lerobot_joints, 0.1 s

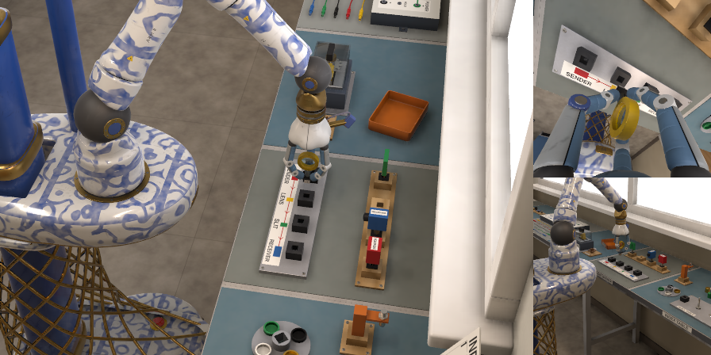R joints -45 31 -35 113 22 45 87, 465 109 105, 0 -4 -100, 0 -100 4, 15, tips 0 -13 146, 14 9 147, -14 9 147. Torso joints 528. Base. Camera 627 -1306 1404, -13 72 -68, 98 18 0
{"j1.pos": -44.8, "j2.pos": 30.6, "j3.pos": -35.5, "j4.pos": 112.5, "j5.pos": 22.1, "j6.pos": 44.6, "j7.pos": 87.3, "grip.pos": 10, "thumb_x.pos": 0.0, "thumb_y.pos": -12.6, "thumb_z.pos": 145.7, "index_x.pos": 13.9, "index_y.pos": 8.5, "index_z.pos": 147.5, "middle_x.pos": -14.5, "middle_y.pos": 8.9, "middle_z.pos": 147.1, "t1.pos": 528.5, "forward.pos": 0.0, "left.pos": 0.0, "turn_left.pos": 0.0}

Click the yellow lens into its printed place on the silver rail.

{"j1.pos": -46.1, "j2.pos": 34.1, "j3.pos": -36.3, "j4.pos": 113.0, "j5.pos": 24.4, "j6.pos": 42.1, "j7.pos": 85.8, "grip.pos": 0, "thumb_x.pos": 0.0, "thumb_y.pos": 2.9, "thumb_z.pos": 137.5, "index_x.pos": -9.0, "index_y.pos": -4.9, "index_z.pos": 132.3, "middle_x.pos": 7.5, "middle_y.pos": -4.5, "middle_z.pos": 132.0, "t1.pos": 528.6, "forward.pos": 0.0, "left.pos": 0.1, "turn_left.pos": 0.0}
